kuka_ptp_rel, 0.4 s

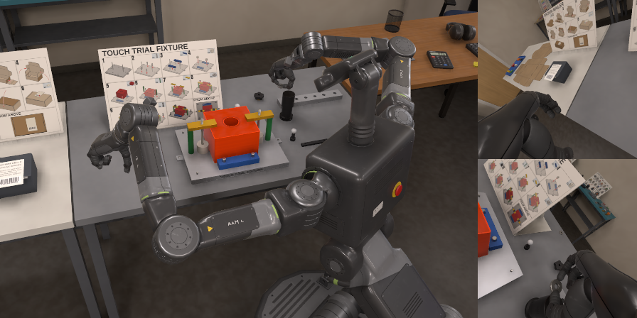R joints 124 63 -100 115 77 -75 54, 508 -267 146, -4 -1 -100, 100 0 -4, 10, tips 18 29 107, 18 63 108, 6 45 65, -10 42 58, -22 41 52. L joints 105 70 -66 97 66 -95 47, 523 450 213, 0 0 -100, -89 -45 0, 61, tips 15 -9 125, 24 -85 125, 6 -84 126, -10 -41 66, -22 -40 59. Torso joints 187. Base. Camera -336 926 1084, 49 -56 -67, -74 -68 4

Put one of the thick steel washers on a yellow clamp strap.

R: PTP_REL {A1 3.08, A2 -14.99, A3 2.91, A4 3.07, A5 3.54, A6 -6.69, A7 16.98}
R: GRIP(0.0)
L: PTP_REL {A1 0.17, A2 0.00, A3 0.10, A4 0.02, A5 0.04, A6 -0.17, A7 -0.04}
L: GRIP(60.2)
SET_torso({t1 -0.9})
